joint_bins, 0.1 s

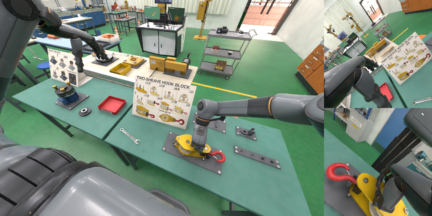R joints 98 29 -127 77 -32 74 31, 428 -47 869, -1 -1 -100, -100 -6 1, 2, tips 17 31 107, 25 56 108, 6 44 72, -13 40 64. L joints -16 79 59 124 91 -97 22, 405 451 1246, 0 0 -100, -100 0 0, 96, tips 17 13 122, 29 -106 123, 6 -107 125, -18 -107 121. Torso joints 682. Base. Camera 124 32 1437, 62 27 -73, 40 -92 0

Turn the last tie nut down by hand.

126 141 127 140 140 107 152 0 128 128 128 128 128 128 128 128 127 128 128 127 128 128 128 128 128 128 128 255 128 128 128 128 128 128 128 128 128 128 128 128 128 128 128 128
